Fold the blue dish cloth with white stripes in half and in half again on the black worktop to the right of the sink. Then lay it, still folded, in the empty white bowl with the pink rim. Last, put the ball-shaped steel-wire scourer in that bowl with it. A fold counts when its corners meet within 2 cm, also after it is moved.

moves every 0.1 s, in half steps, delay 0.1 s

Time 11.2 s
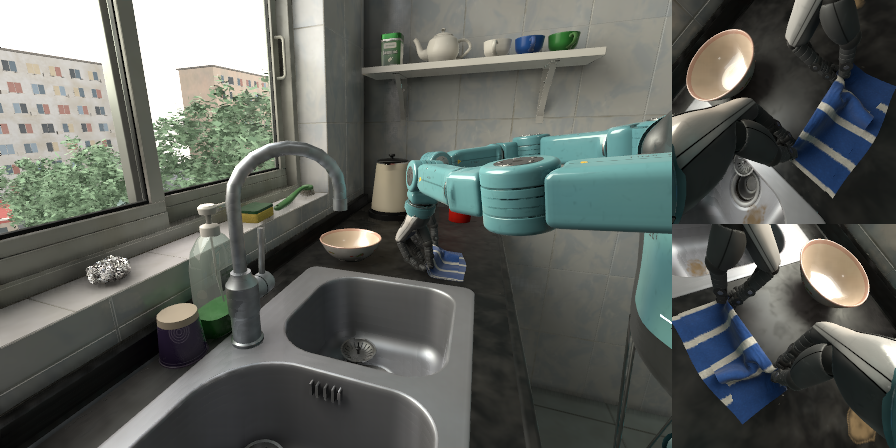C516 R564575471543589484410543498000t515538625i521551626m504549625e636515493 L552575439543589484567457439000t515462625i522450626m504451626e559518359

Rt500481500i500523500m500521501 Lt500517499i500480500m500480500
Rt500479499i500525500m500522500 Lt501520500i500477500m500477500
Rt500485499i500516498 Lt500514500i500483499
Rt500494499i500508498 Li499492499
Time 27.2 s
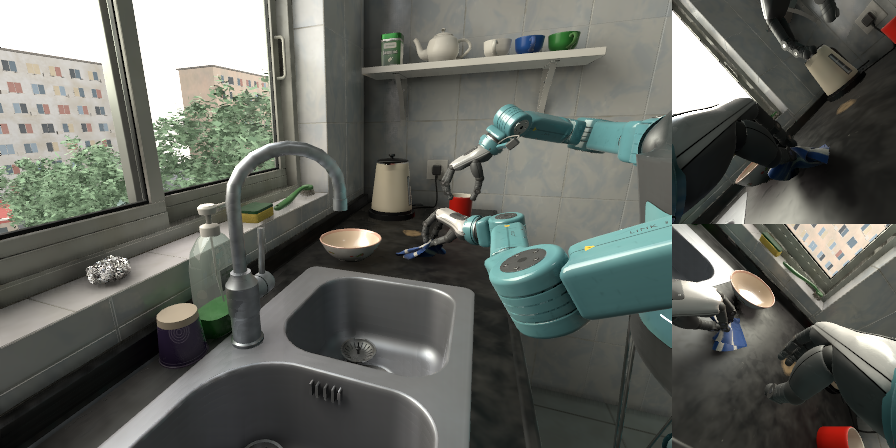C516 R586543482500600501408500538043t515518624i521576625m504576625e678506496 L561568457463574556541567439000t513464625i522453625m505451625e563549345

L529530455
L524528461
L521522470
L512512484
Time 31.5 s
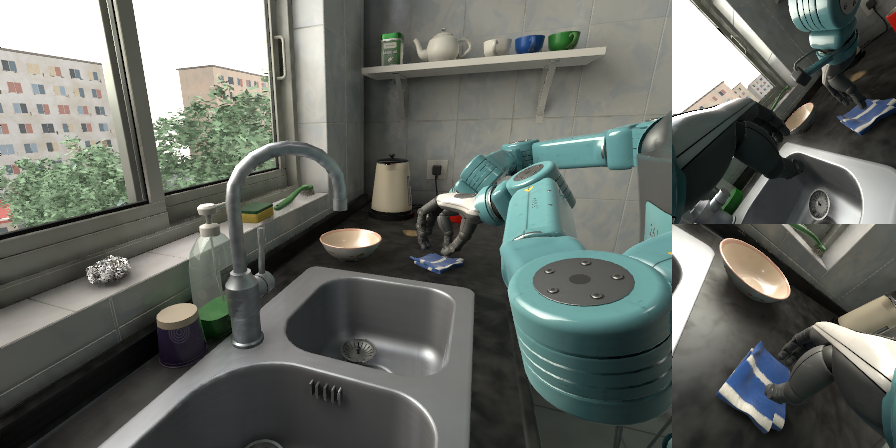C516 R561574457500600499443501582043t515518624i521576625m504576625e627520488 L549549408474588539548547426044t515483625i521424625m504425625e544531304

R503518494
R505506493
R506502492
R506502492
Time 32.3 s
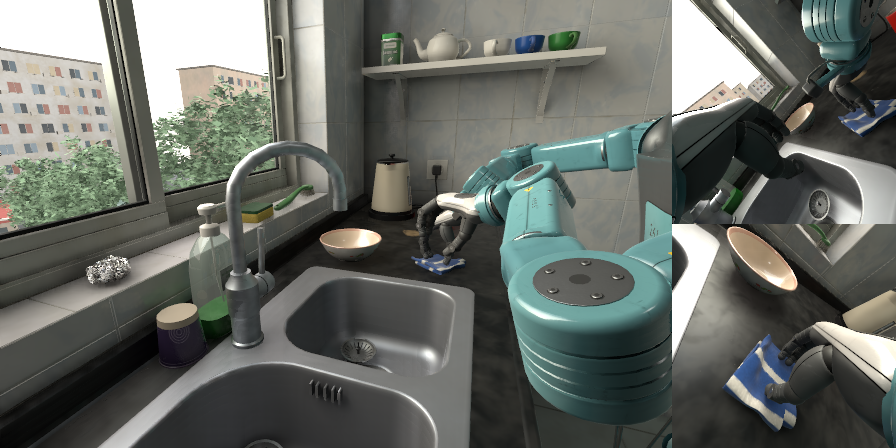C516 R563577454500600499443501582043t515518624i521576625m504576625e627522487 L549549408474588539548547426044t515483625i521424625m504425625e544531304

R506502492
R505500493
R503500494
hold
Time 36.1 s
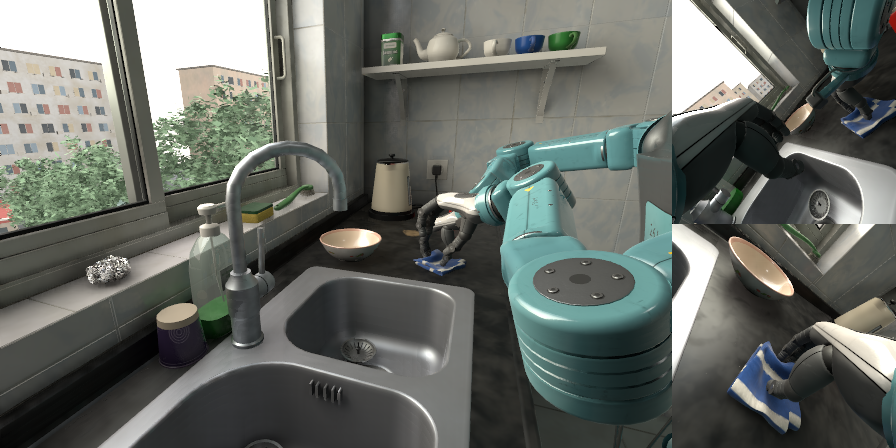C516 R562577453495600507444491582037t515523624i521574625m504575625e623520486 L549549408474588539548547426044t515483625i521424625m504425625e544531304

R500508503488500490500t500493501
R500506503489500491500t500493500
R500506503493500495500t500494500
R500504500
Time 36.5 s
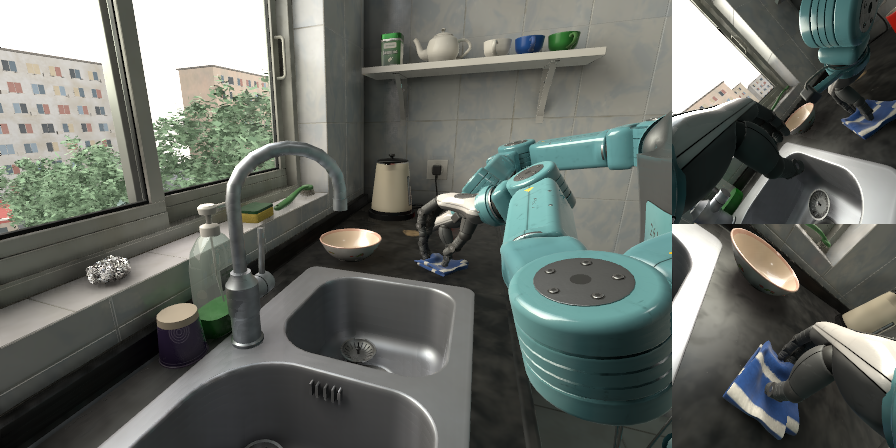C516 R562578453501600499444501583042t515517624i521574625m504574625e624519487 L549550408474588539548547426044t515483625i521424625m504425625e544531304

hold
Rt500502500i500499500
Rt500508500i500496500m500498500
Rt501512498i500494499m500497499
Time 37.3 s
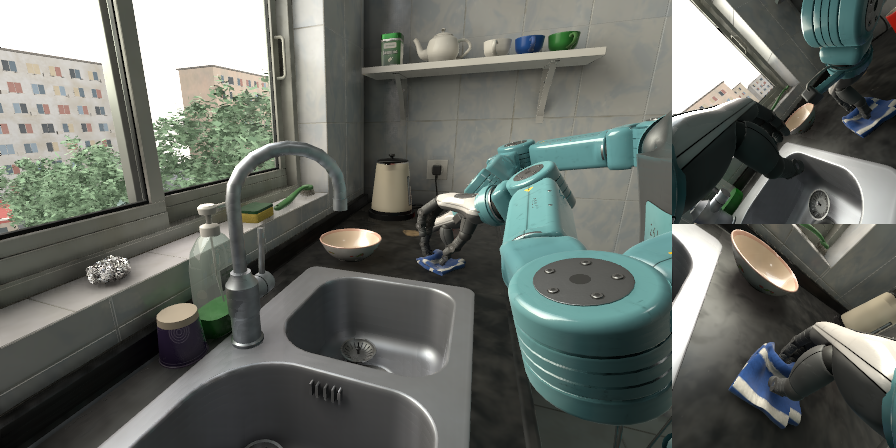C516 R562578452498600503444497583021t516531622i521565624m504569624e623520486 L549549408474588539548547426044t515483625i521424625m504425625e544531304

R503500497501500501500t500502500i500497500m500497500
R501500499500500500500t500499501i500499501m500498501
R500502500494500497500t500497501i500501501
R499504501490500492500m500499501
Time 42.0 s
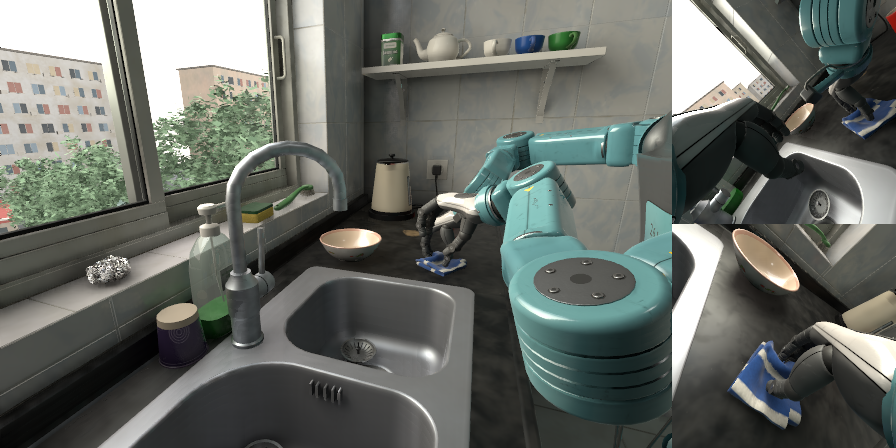C516 R563578452500600500444500583036t515522624i521573625m504573625e622514486 L549549408474588539548547426044t515483625i521424625m504425625e544531304

R505504493t500494500i500504500m500507500
Ri500500501
Rt500496500i500498500
Rt500496500
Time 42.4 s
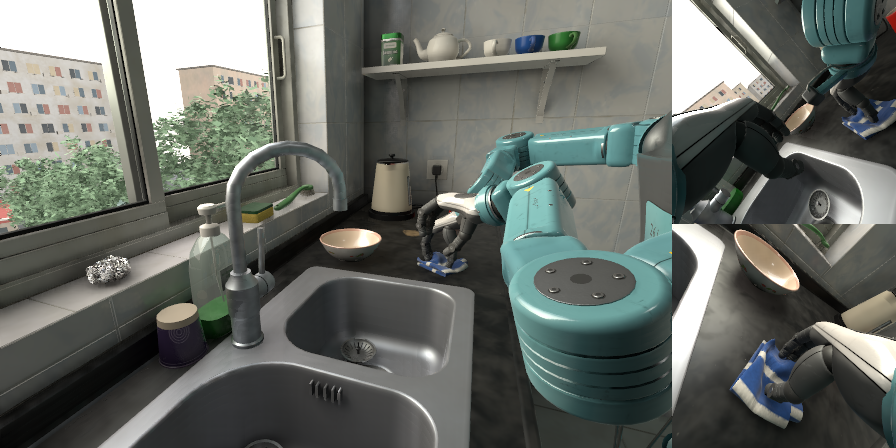C516 R563578451499600501444499583046t515517624i521577625m504579625e622515486 L549549408474588539548547426044t515483625i521424625m504425625e544531304

Rm500501501
Rt500499500m500502500
R500488500t500505500i500497500m500499500
R500466500t501510499i500494500m500498500
R500450500t501512499i500493500m500496500
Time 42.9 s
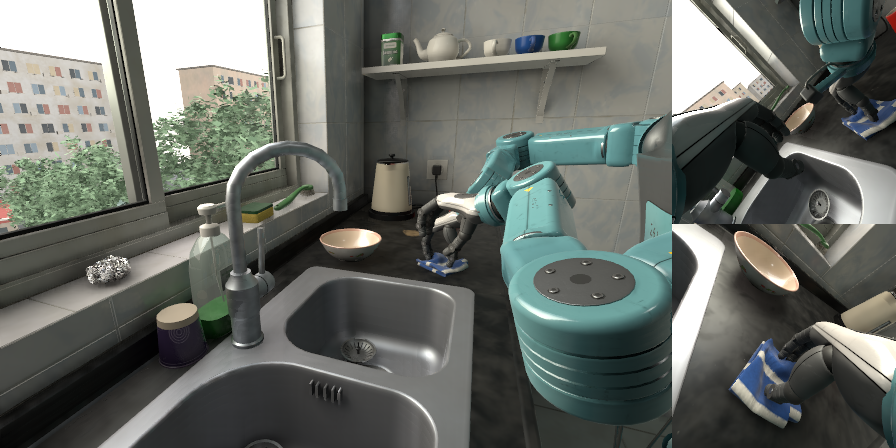C516 R563575451499600501444499583041t515520624i521575625m504579625e622513486 L549550408474588539548547426044t515483625i521424625m504425625e544531304

R500450500t500496500i500502500m500498500
R499464499t499492501
R500484500
R500496500
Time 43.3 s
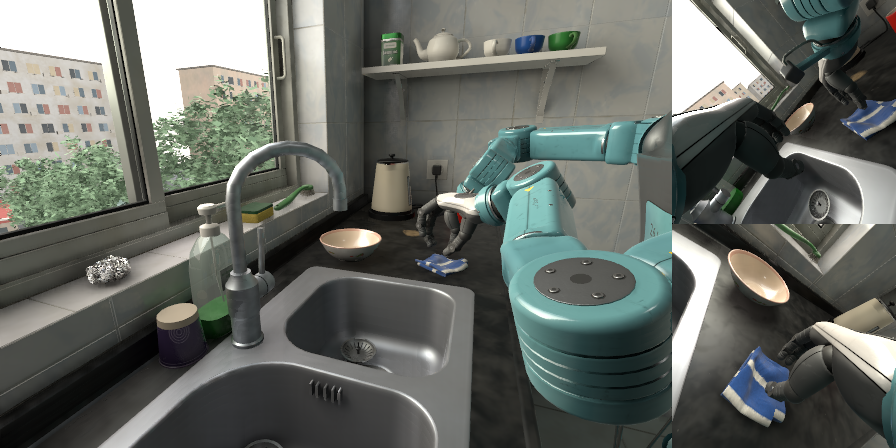C516 R563567450499600501444499583043t515518624i521576625m504577625e622509487 L549549408474588539548547426044t515483625i521424625m504425625e544531304

hold
hold
R499502499500512500500 L499500493
R500506497500528500500e474500483 L498500483
R502510493499544499500e459486473 L497500473
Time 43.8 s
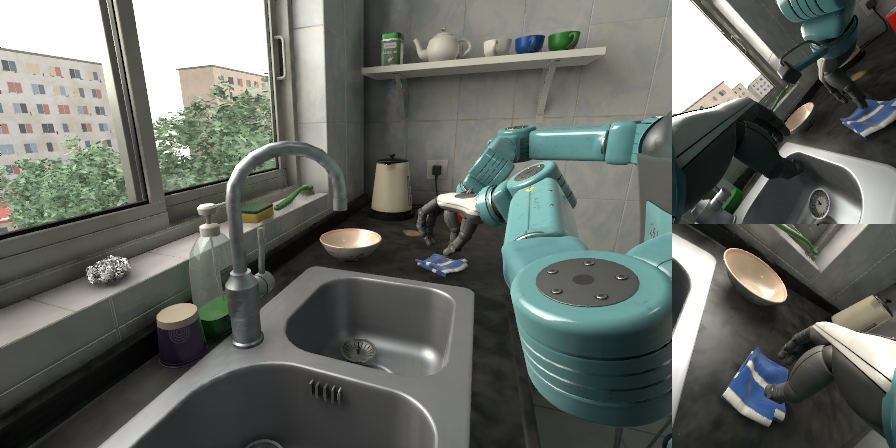C516 R563567450499600501452499588045t515517624i521576625m504577625e620509485 L548549407474588539548547426044t515483625i521424625m504425625e545531302

R502510490499554499500e452472465 L496500466
R502510490499558499500e451464461 L495500464
R502512493499558499500e455462460 L495500464
R500520494500548500500e465472464 L496502471
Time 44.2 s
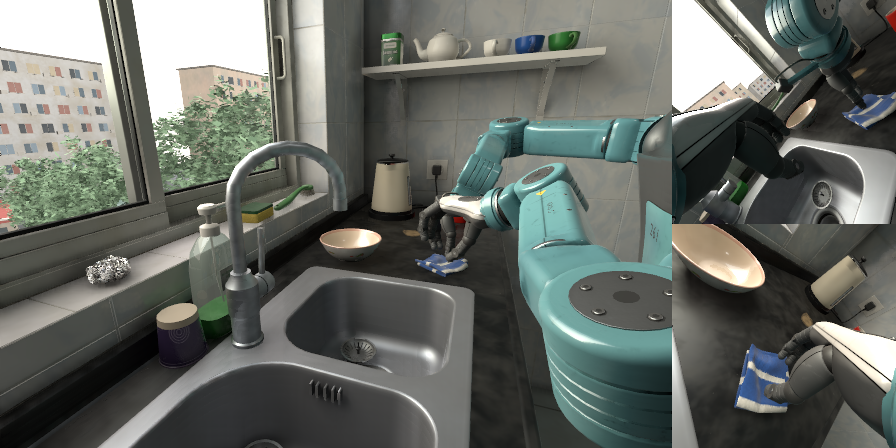C516 R564570448500600500492500600045t515517624i521576625m504577625e610503477 L547549399474588539548547426044t515483625i521424625m504425625e546530294

R500526494500530500500e474484472 L499500482
R502532496500514500500e482492481 L500502492
R500534500e488500487
R499526501e493504493
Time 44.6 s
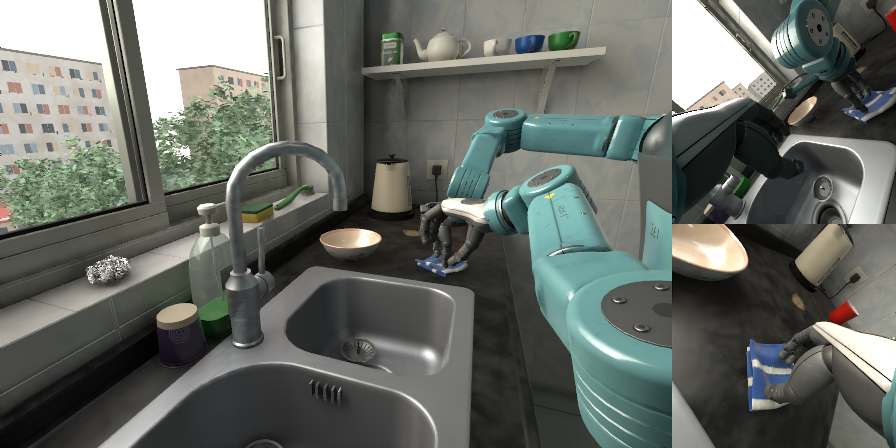C516 R564576448500600500506500600045t515517624i521576625m504577625e605501472 L547550397474588539549547426044t515483625i521424625m504425625e546530291

hold
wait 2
Rt501497500i500504501m500504501
R501504501501500499500t501490500i500511501m500510501
R501504504504500499500t501488500i500512500m500512501
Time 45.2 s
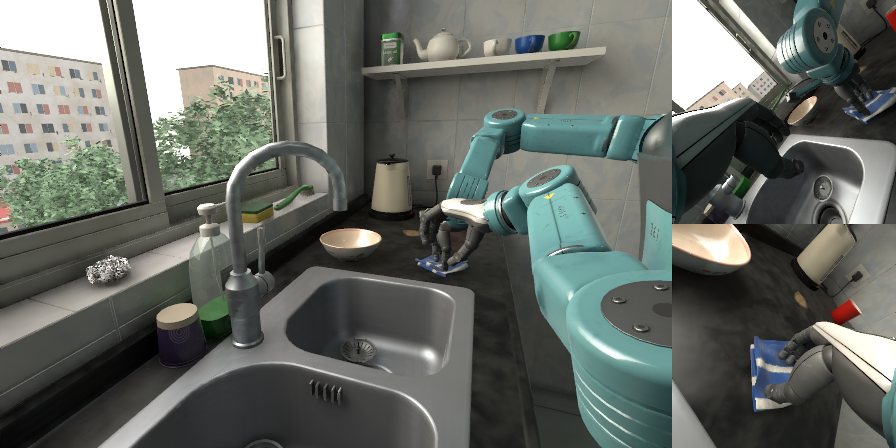C516 R564578448500600500506500600047t515516624i521578625m504578625e605501472 L547550397474588539548547426044t515483625i521424625m504425625e546530291

R501504507t500489500i500511500m500511500
R500504508t500490500i500508499m500508500
R501504507t500491499i500506499
R501504507i500505499
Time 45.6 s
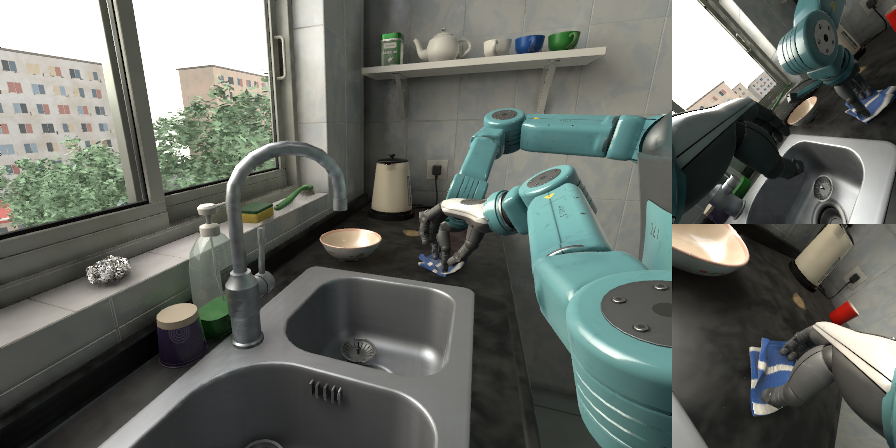C516 R564578449501600502506498600064t515509625i521587626m504588625e605501472 L547550397474588539548547426044t515483625i521424625m504425625e546530291

Rt500498500i500501500m500502500
Rt500507500i500494500m500499500
R500502500t500513500i500490501m500497500
Rt500515499i500489500m500496500
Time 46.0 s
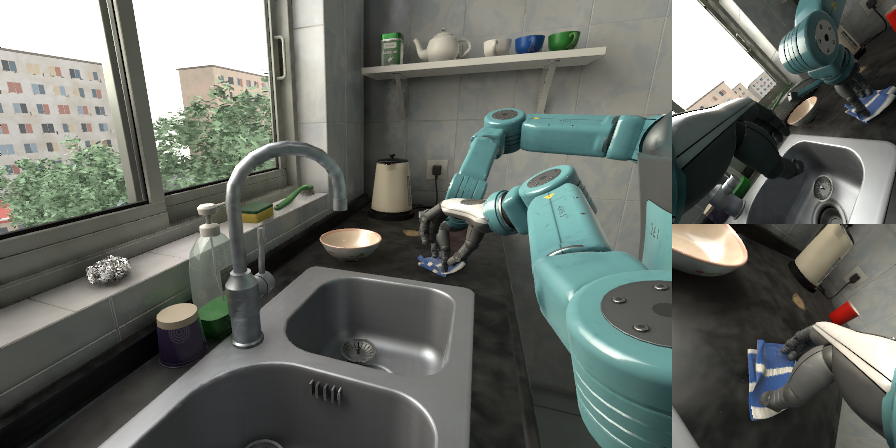C516 R564578450501600502506498600064t515509624i521588625m504588625e605501473 L547550397474588539548547426044t515483625i521424625m504425625e546530291

Rm500495500
Ri500495500m500495500
Rt500502500i500497500m500495500
Rt500500501
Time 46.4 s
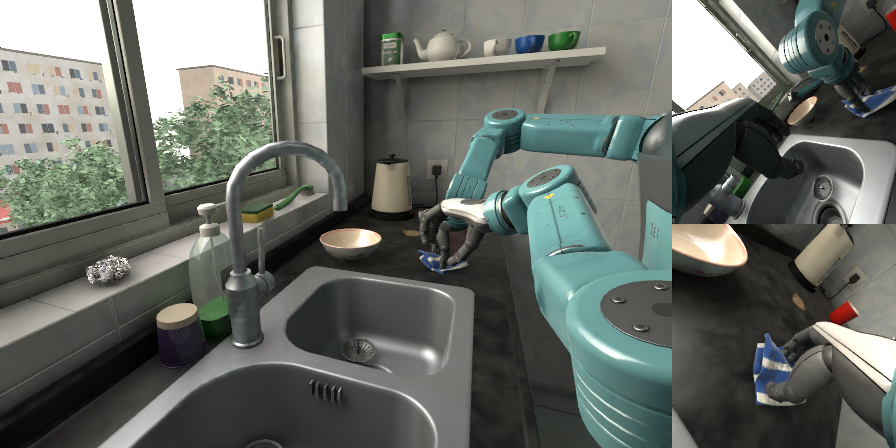C516 R564578450501600502506498600044t515521623i521579625m504582625e605501473 L547550397474588539548547426044t515483625i521424625m504425625e546530291

Rt500499501i500498500m500497500
hold
Rm500498500
Rt500497500i500501500m500500501
R500504497t500489501i500507501m500506501
Rt500482500i500514500m500513500
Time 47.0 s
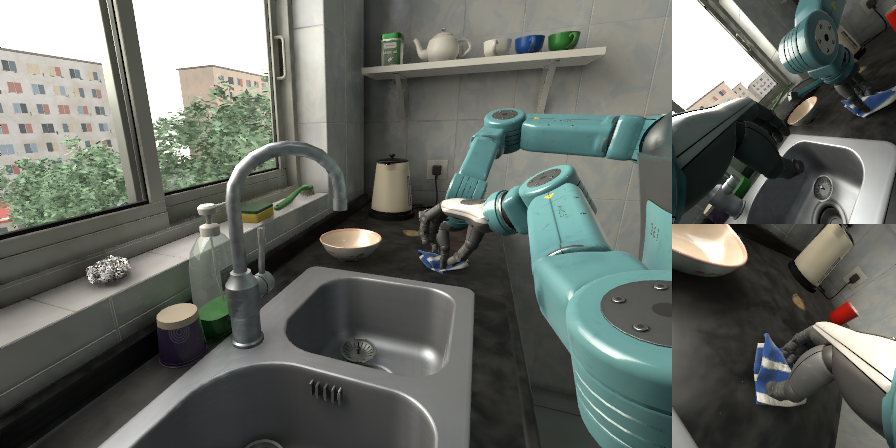C516 R564578450501600502506498600043t515520624i521578625m504579625e605501472 L547550397474588539548547426044t515483625i521424625m504425625e546530291

Rt500482500i500515500m500514500
Rt500484499i500512499m500512499
Rt500488499i500508499m500509500
Rt500489499i500505499m500508500
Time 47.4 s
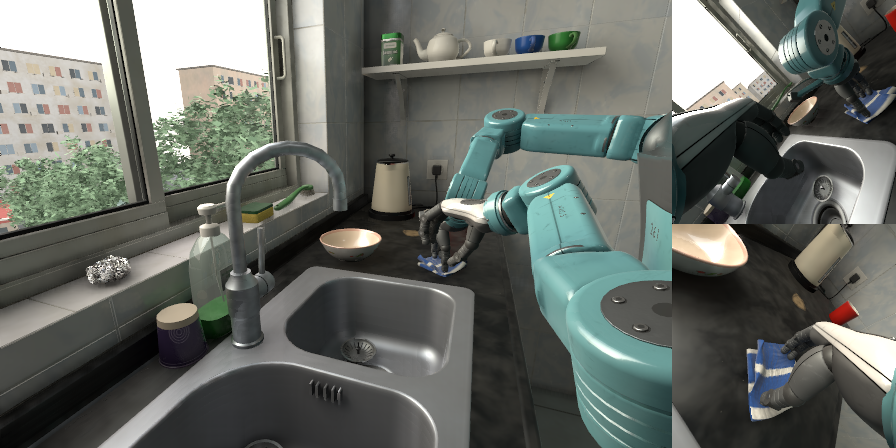C516 R564578450501600502506498600074t515504625i521593625m504591625e605501472 L547550397474588539548547426044t515483625i521424625m504425625e546530291

Rt500491499i500502500
Ri500498500
R500502497
Ri500497500
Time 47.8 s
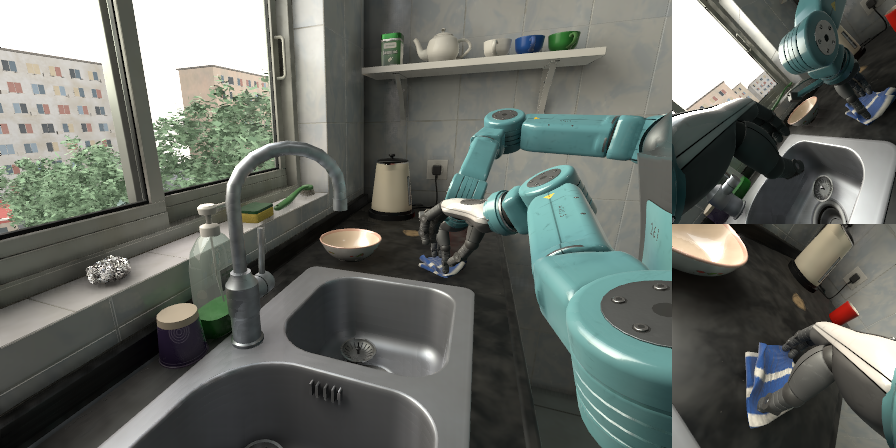C516 R564578450501600502506498600081t515498624i521595625m504594625e605501472 L547550397474588539548547426044t515483625i521424625m504425625e546530291

R500502497t501500500m500501500
R500494497t501509501i500496501m500495500
R499486499t501515502i500493501m500493500
R500474500t500517501i500491501m500493500
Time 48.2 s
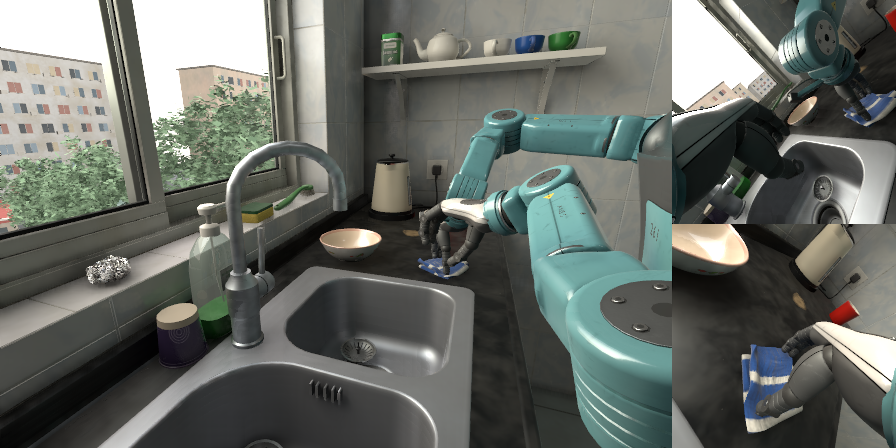C516 R564577449501600502506498600079t515499624i521592625m504595625e605500472 L547550397474588539548547426044t515483625i521424625m504425625e546530291

R500462500t500511500m500495500
R500456500t499493499i500506499m500502500
R500460500
R500474500
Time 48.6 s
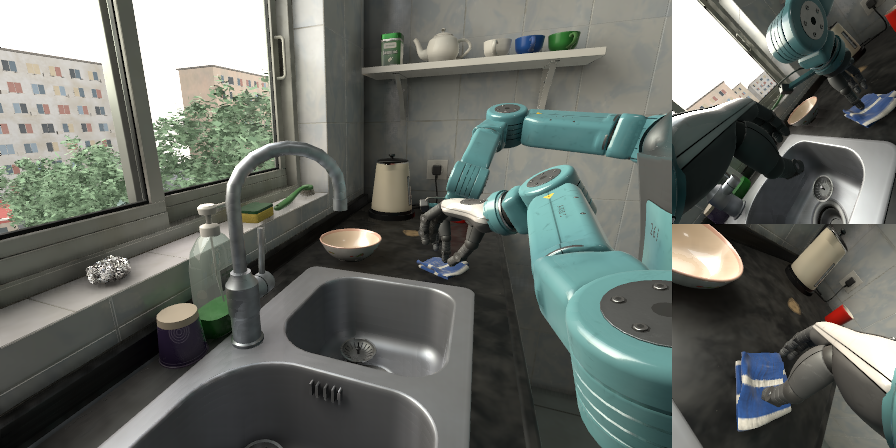C516 R564569449500600502506498600067t515507625i521588626m504591625e607496473 L547550397474588539548547426044t515483625i521424625m504425625e546530291

R501490501
hold
R499500501
Rt500501500i500498500m500499500
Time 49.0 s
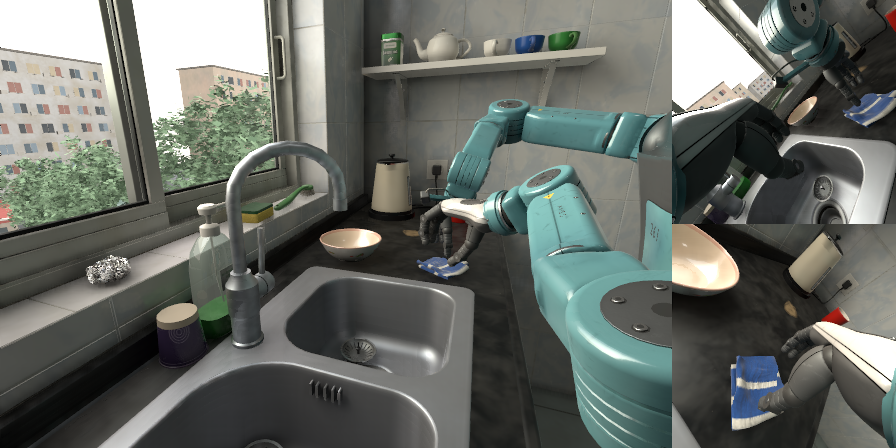C516 R564567449501600502506498600078t515500624i521593625m504593625e607495473 L547550397474588539548547426044t515483625i521424625m504425625e546530291

R500500500500494500500t500506500i500492500m500494500
R504502502500484500500t500512500i500487500m500488500
R507504502501472501500t500512500i500486500m500488500
R508504503501464501500t500511500i500487500m500488500
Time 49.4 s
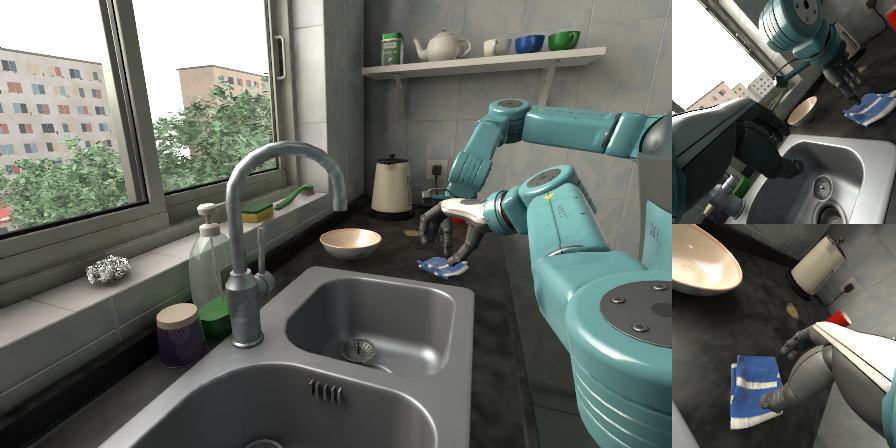C516 R564567449500600502498498600061t515508624i521584625m504585625e609494475 L547550397474588539548547426044t515483625i521424625m504425625e546530291

R508504503501460501500t500510500i500488500m500488500
R508506503501458501500t500510500i500496500m500490500
R511506503500458500500t500508500i500496500m500495500
R510504505500458500500t500503500m500497500
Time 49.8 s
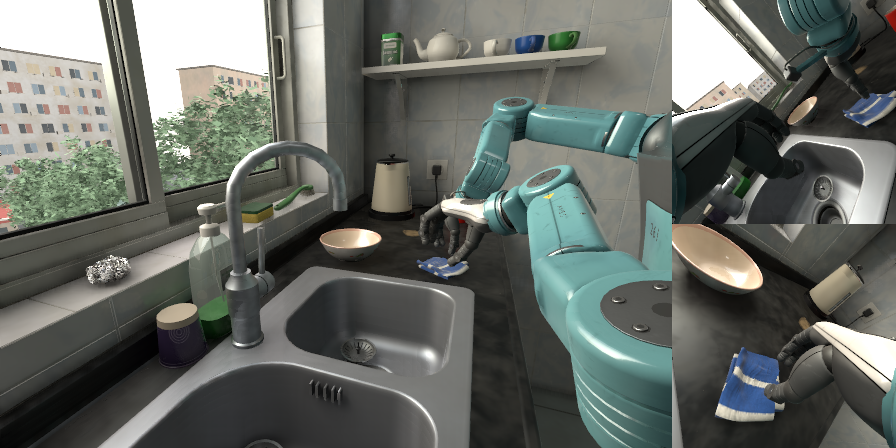C516 R566568450499600503468497595037t515520624i521572625m504572625e615493480 L547550397474588539548547426044t515483625i521424625m504425625e546530291

R508504503501460501500t500499500i500501500m500499500
R508504503501460501500t501503499i500498500m500497500
R510504505501458501500t500502500i500499500m500499500
R510504505500458503500t501505499i500497500
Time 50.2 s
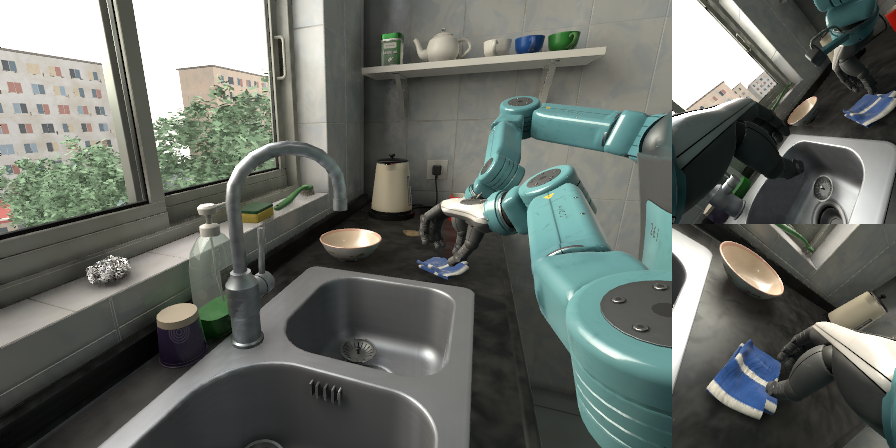C516 R568569451497600503441496581032t515523624i521571625m504569625e623493485 L547550397474588539548547426044t515483625i521424625m504425625e546530291

R508506503499458501500t501509498i500495499m500498499
R508506503500460500500t500499500i500500501m500501500e544498522
R507506502501460501500t499497501i500501500e547508522
R507506502501458501500e555522525
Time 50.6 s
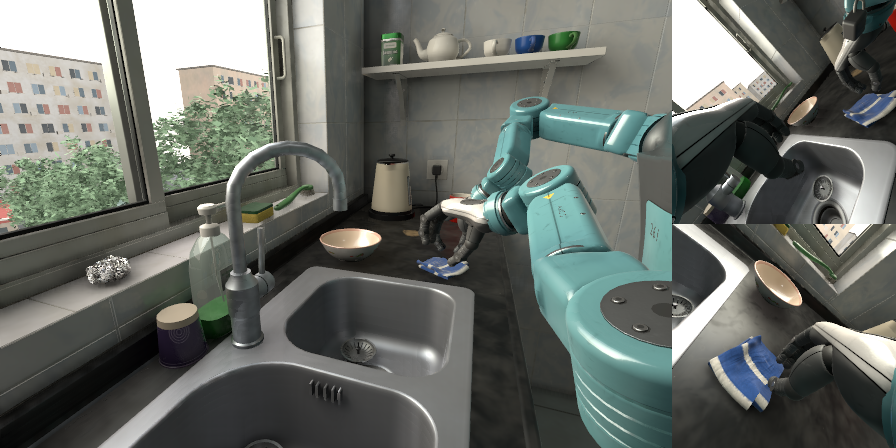C516 R570570451496600502419495558026t516527623i521568625m504569625e633494491 L547550397474588539548547426044t515483625i521424625m504425625e546530291

R507508505501464501500i500501500
R507514505500474500500e535522514
R504520502500486500500e525532512
R504526502 L500498500
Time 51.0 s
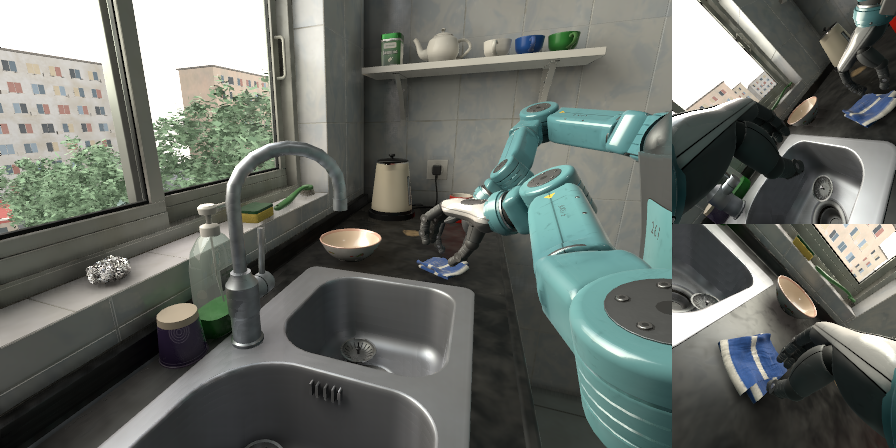C516 R571573452495600502408494538031t515523624i521570625m504570625e641499494 L547550397474588539549547426044t515483625i521424625m504425625e546530291

R503526500
R500526500
R499518501
hold
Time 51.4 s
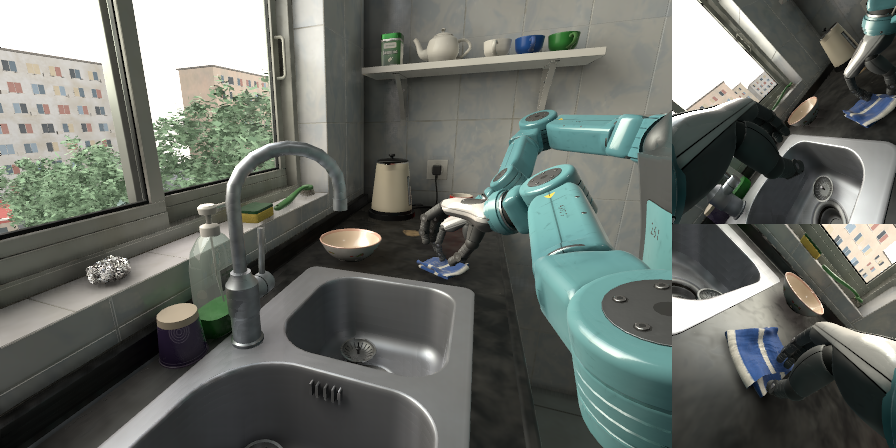C516 R571578452494600502407494537032t515523624i521570625m504570625e640502494 L547549397474588539548547426044t515483625i521424625m504425625e546530291

Rt501501500
hold
Rt501500500i500501500
Rt501493500i500506500m500507500
R497504503499504499500t501486500i500512500m500514500
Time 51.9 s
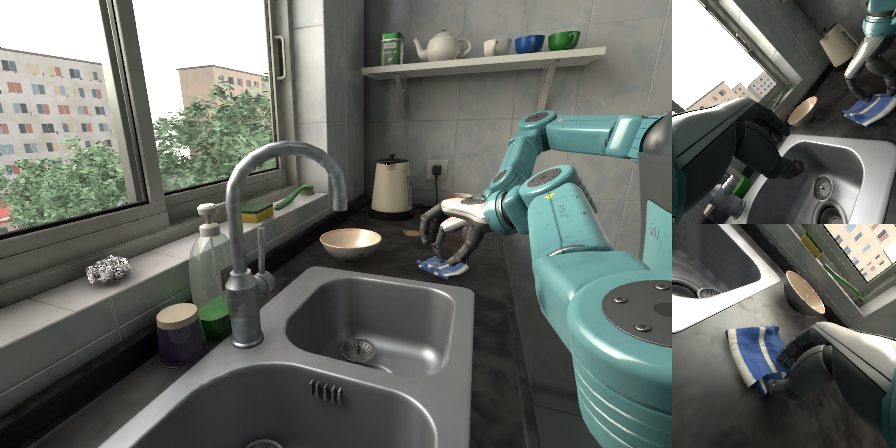C516 R572578452495600502407494537033t515523624i521571625m504571625e640502494 L547549397474588539548547426044t515483625i521424625m504425625e546530291

R494504505499506499500t501483500i500511500m500516500
R496504504499506499500t500484500m500514500
R497504503499506499500t500488499m500506500
R496504504500506500500t500492499m500498500
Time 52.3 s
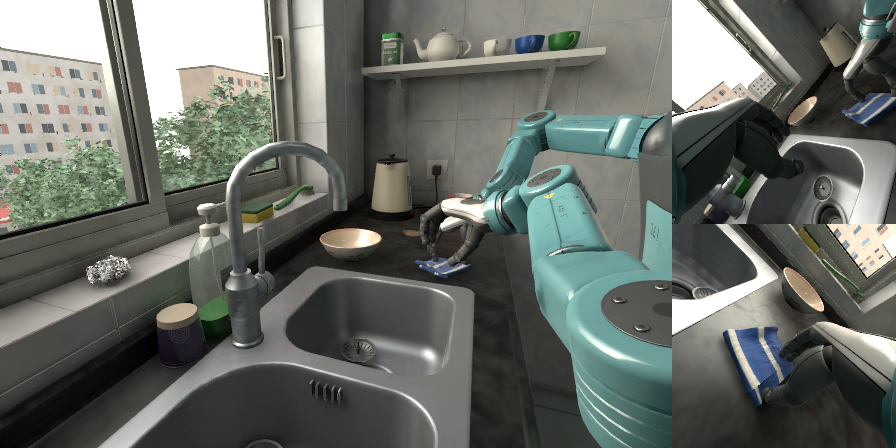C516 R570578453496600501409496541062t515508624i521582625m504588625e639502494 L547549397474588539548547426044t515483625i521424625m504425625e546530291

R496496504500506500500m500495500
R499488501t500506501i500497500m500499500
R497476497500506500500t500514501i500494500m499500500
R493466493500514500500t500519500i500491499m500499500
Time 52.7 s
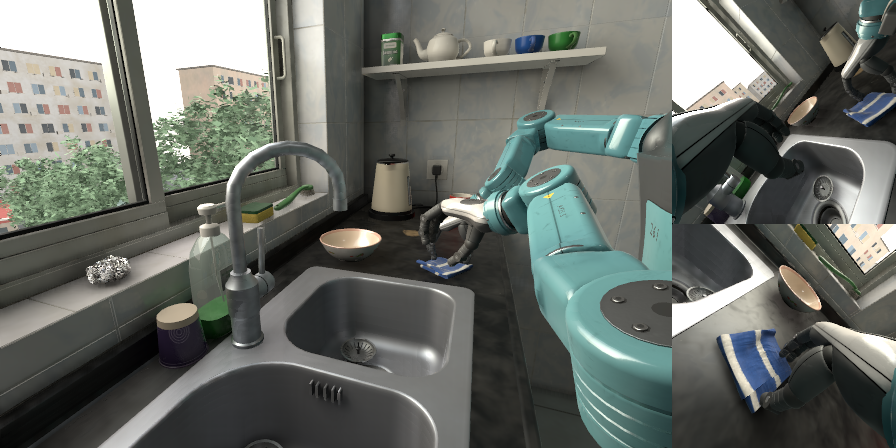C516 R570575453496600501410496544057t515510624i521579625m504585625e639501494 L547549397474588539548547426044t515483625i521424625m504425625e546530291

R489464488500524497500t500515499i500492499m500497500
R485466484500532497500t500495500i500506500
R485474481497538497500m500499500
R487484480497540497500
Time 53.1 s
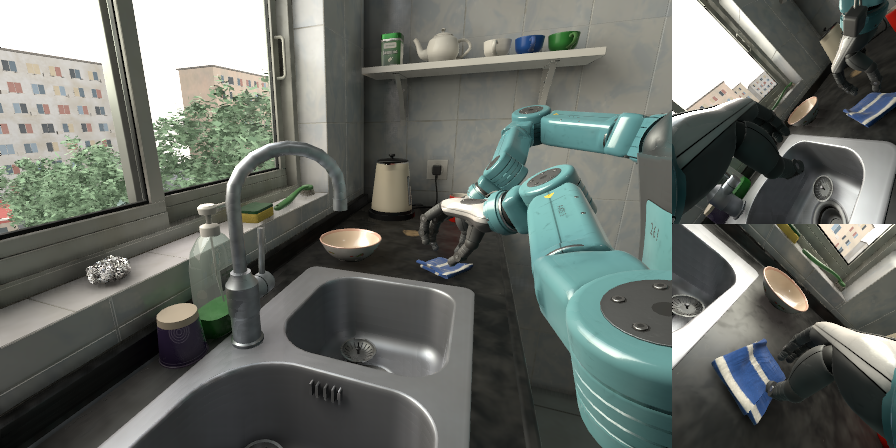C516 R567568450498600501423498563050t515516624i521579625m504582625e630497490 L547549397474588539548547426044t515483625i521424625m504425625e546530291

R485492481499536496500
R487496485500530497500
R491498490499520499500
hold
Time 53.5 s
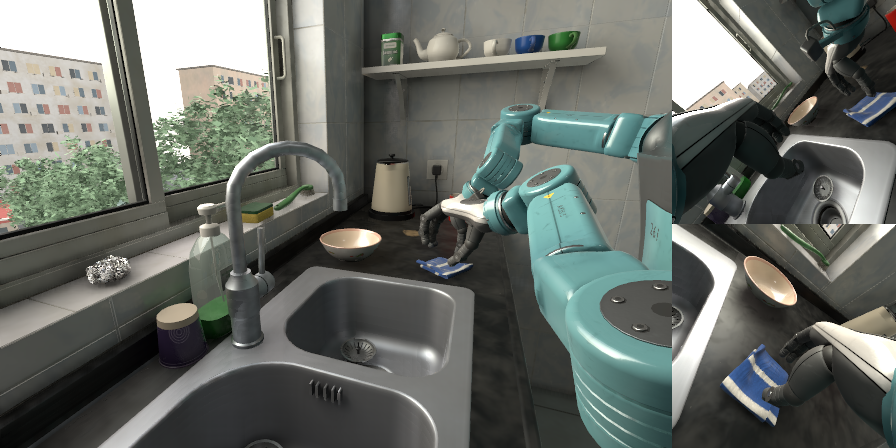C516 R565567447500600500439500579056t515511624i521582625m504582625e620497485 L547549397474588539548547426044t515483625i521424625m504425625e546530291

hold
R501502499500500500500t500502500i500499500
R501512499500506500500t500506500i500495500m500495500
R501524499501510499500t500506500
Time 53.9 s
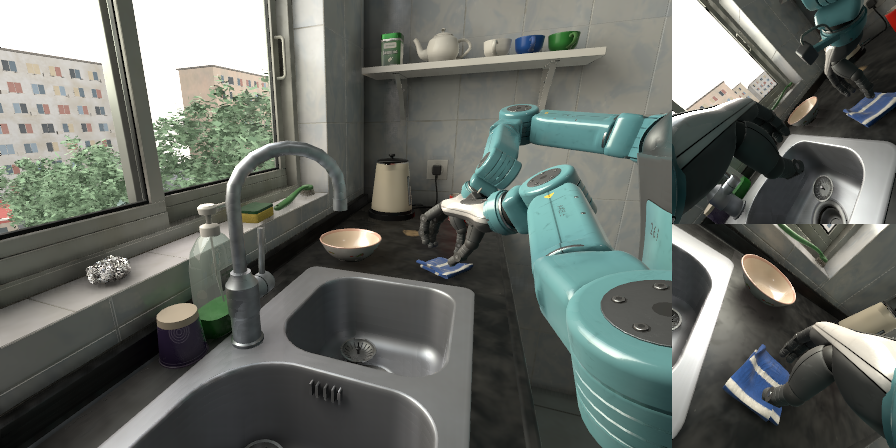C516 R565568446500600500441500580053t515513624i521581625m504582625e619498484 L547549397474588539548547426044t515483625i521424625m504425625e546530291

R500530497501510499500i500495500m500495500
R500530497500508500500i500499500m500499500
R501530499t500506500i500496500m500499500
R500528500500502500500t500501500i500499500
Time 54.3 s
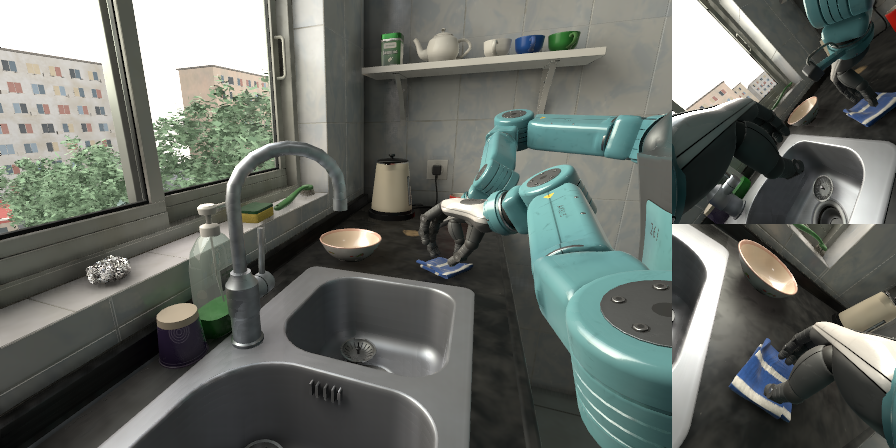C516 R565574446501600500445500584044t515518624i521577625m504577625e616502482 L547549397474588539548547426044t515483625i521424625m504425625e546530291

R500524500t500505499i500495499m500497499
R500520500t500498500i500501500m500499500
R501512499
hold
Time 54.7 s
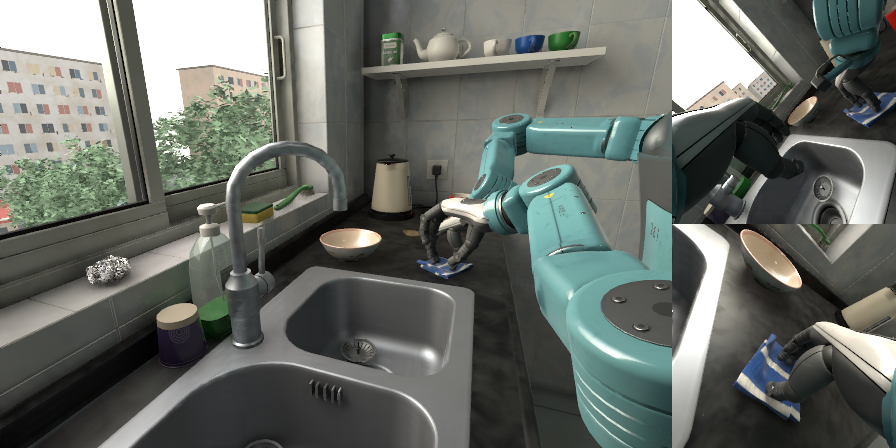C516 R565578446500600500446500584040t515520624i521574625m504576625e616504482 L547549397474588539548547426044t515483625i521424625m504425625e546530291

Rt500497501
Rt500498500i500503501m500500501
Rt500502500i500499501m500498501
Rt500505500i500496501m500496501
R500506500i500495500m500495500
Rt500504500i500494500m500495500
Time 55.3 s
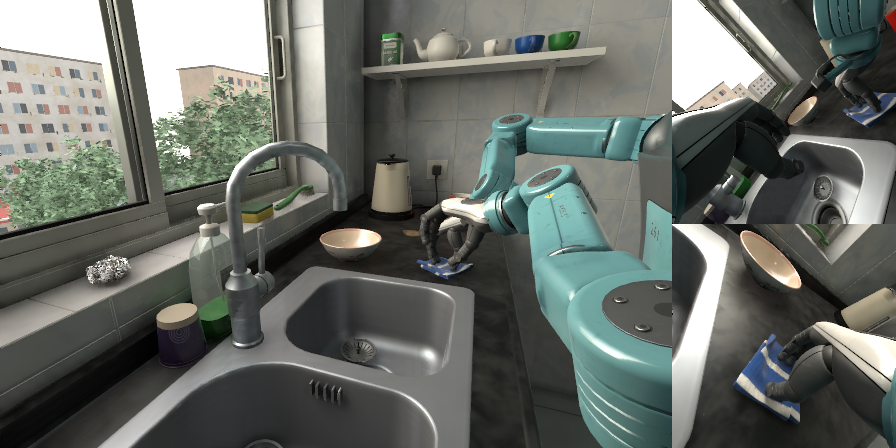C516 R565577446500600501446499584037t515521624i521573626m504574626e615504482 L547549397474588539548547426044t515483625i521424625m504425625e546530291

R501506499t500504500i500493500m500495500
Rt500504500m500495500
Rt500504500i501494500m500495500
Rt500505500i501493500m500495500
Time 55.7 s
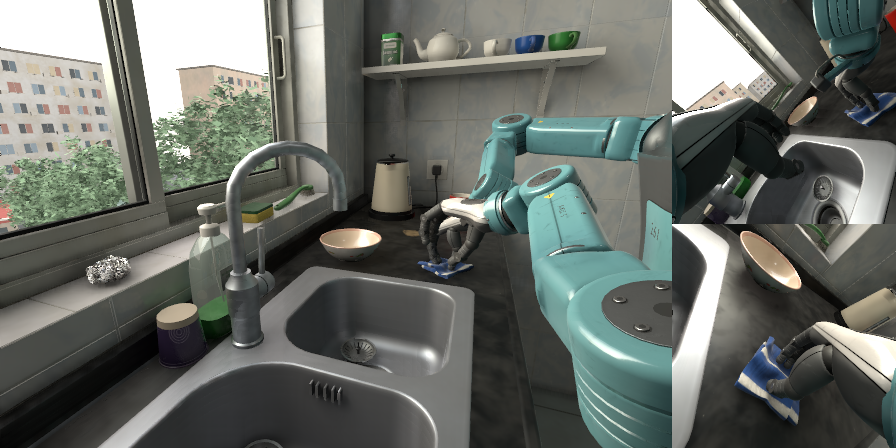C516 R565577446500600501446499584027t515525625i521566626m504568625e615504482 L547549397474588539548547426044t515483625i521424625m504425625e546530291

Rt500505500i500493500m500495500
R503504500t500505500i500493500m500495500
Rt500505500i500493500m500495500
R501506499t500505500i500493500m500495500
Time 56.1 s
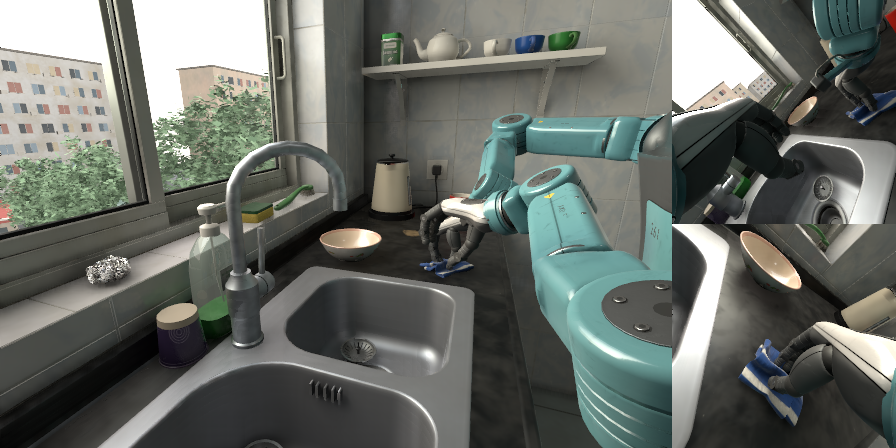C516 R565577446500600500446500584015t515530625i521558626m504562625e616503482 L547549397474588539548547426044t515483625i521424625m504425625e546530291

Rt500505500i500493499m500495500
Rt500506500i500493499m500495500
Rt500506499i500493498m500495500
Rt500506499i500498499m500495500
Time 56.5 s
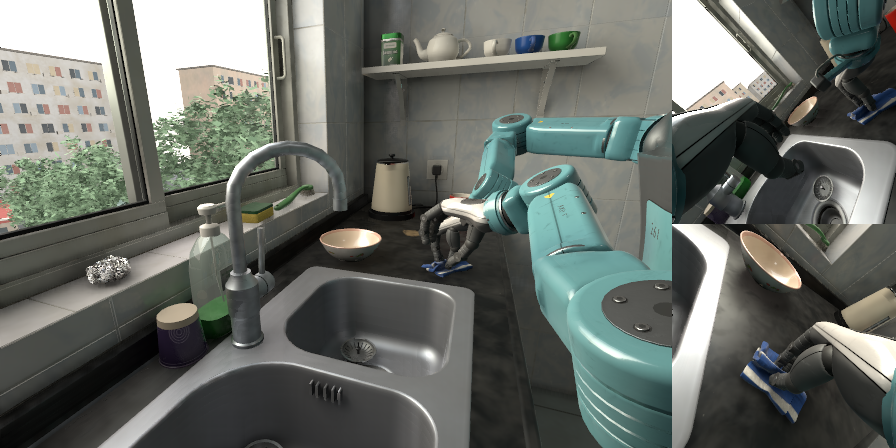C516 R565577446500600500446500584006t515533625i522552626m504556625e616504482 L547549397474588539548547426044t515483625i521424625m504425625e546530291

Rt500503499m500495500
Rm500494500
Rm500494500
Rt500505499m500499499
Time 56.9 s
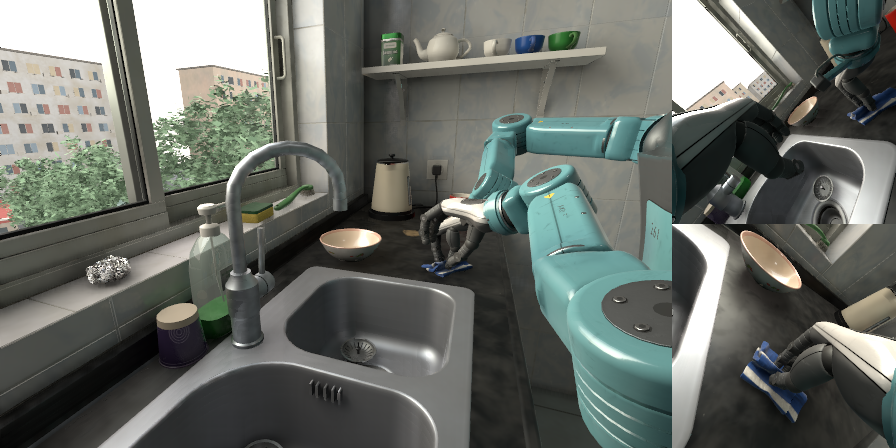C516 R565577446500600500446500584004t515533625i522553626m504552626e616503482 L547549397474588539548547426044t515483625i521424625m504425625e546530291

Rt501511497i499494498m500498498
R503504500t501518495i499491497m500496497
R503504500t502521493i498488495m501494497
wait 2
R500478500
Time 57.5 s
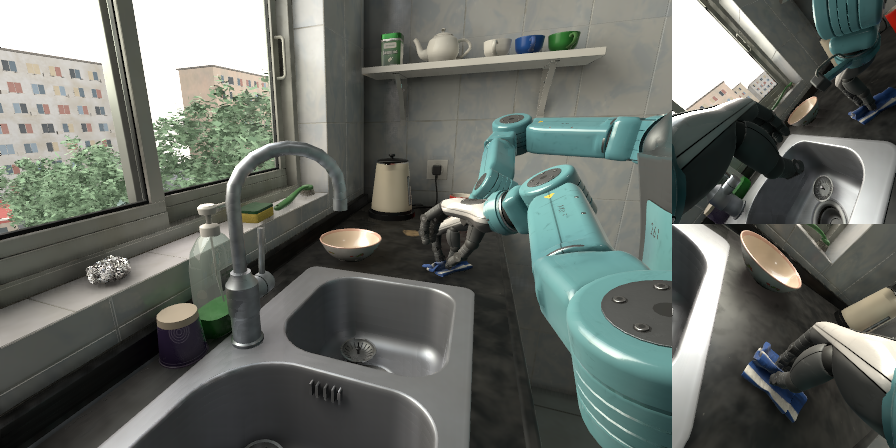C516 R565577446500600500446500584003t515534625i520552626m505552626e616503482 L547549397474588539548547426044t515483625i521424625m504425625e546530291

R500456500
R500436500
R501428499
R500434500
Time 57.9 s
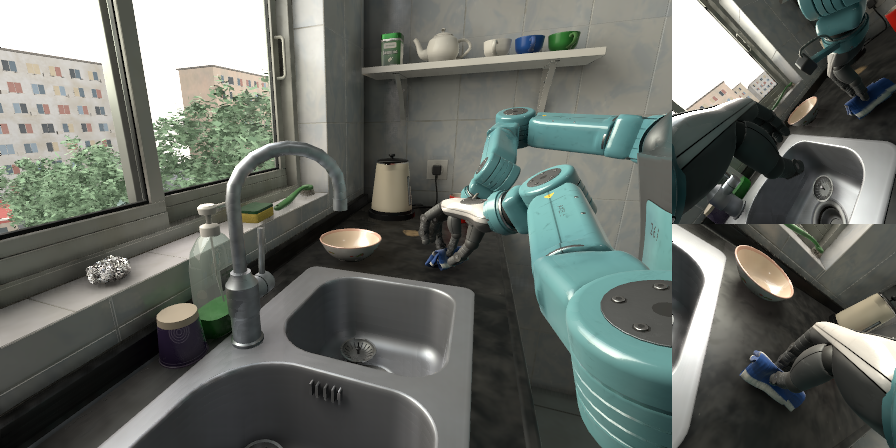C516 R565565446500600500446500584003t515534625i520552626m505552626e618497483 L547549397474588539548547426044t515483625i521424625m504425625e546530291

R499448499
R499472499
R500492500
hold
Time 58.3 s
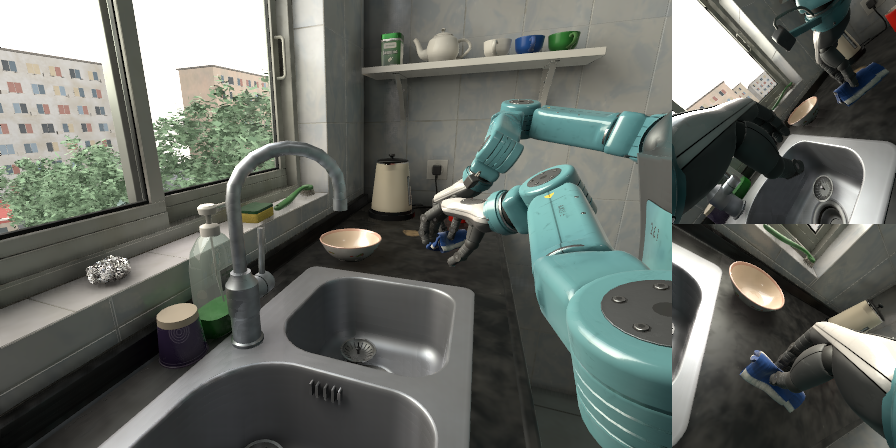C516 R565558446501600500446500584003t515534625i520552626m505552626e619493483 L547549397474588539548547426044t515483625i521424625m504425625e546530291

hold
R500500500
hold
R497500503 L496500498t500502500i500497500m500497500
R481494509 L481500485504496496500t500508500i500492500m500491500
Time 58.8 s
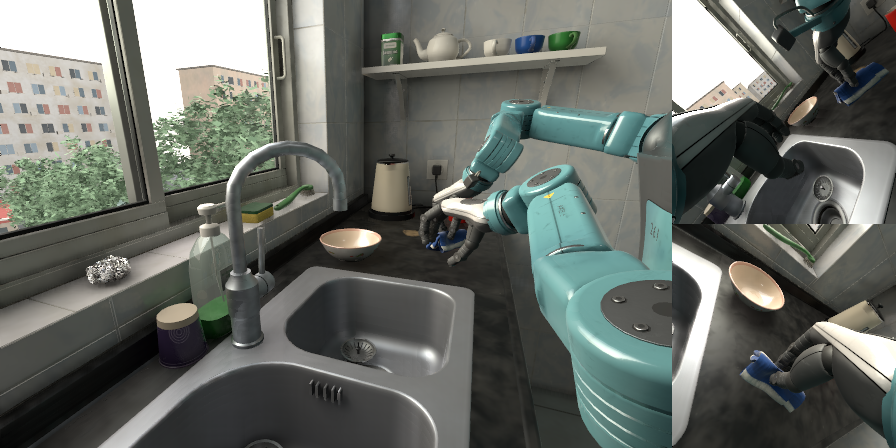C516 R565558446501600500446500584003t515534625i520552626m505552626e619493483 L547549397474588539548547426044t515483625i521424625m504424625e546530291

R460488518 L460498468510490493500t500513500i500487500m500486500
R435482527 L434498452515484489500t500517500i500483500m500483500
R416478533 L412498436519478485500t500515500i500485500m500485500
R406476540 L399498424523476484500e541482414
